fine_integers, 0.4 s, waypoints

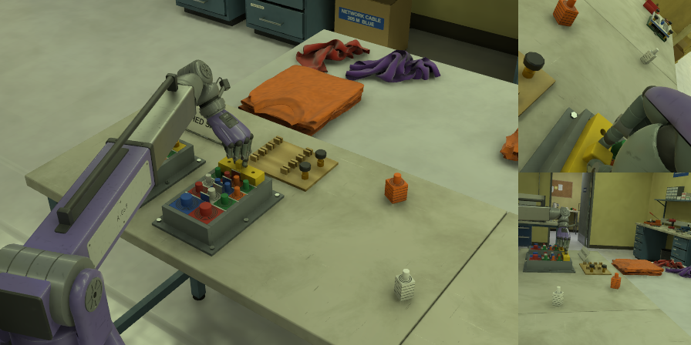R 617 394 99, 0 -1 -100, 37 -93 0, 0, tips 16 38 121, 16 64 122, 7 33 70, -8 29 64, -17 31 57. Base. Camera -58 -935 1115, 39 72 -58, 87 -50 -3
61730,39445,9942,30798,5932,-7,0,1565,3764,12116,1564,6363,12244,703,3262,7001,-777,2896,6444,-1709,3113,5671,0,0,0

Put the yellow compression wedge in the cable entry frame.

61738,39513,8919,30799,5926,0,35,1726,5038,11607,1745,5087,11949,702,3207,7061,-797,2922,6336,-1664,3117,5737,5,1,-1
